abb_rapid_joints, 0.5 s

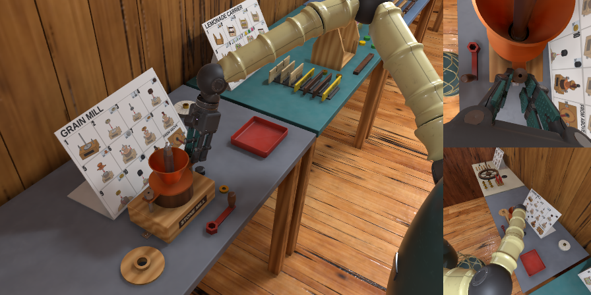R joints 136 42 40 105 -55 -52 -19, 762 -209 146, 15 26 -95, 85 -52 -1, 25. Torso joints 557. Base. Camera 398 615 903, 25 -73 -63, -95 -33 0
MoveAbsJ [135.6,42.2,40.0,104.9,-54.5,-52.4,-18.9], vmax, fine, tool0;
g_MoveTo 25.1;
Set_torso [557.3];
Set_base [0.0,0.0,0.0];

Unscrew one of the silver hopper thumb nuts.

MoveAbsJ [123.0,42.8,53.7,92.5,-48.4,-72.2,-74.8], vmax, fine, tool0;
g_MoveTo 0.3;
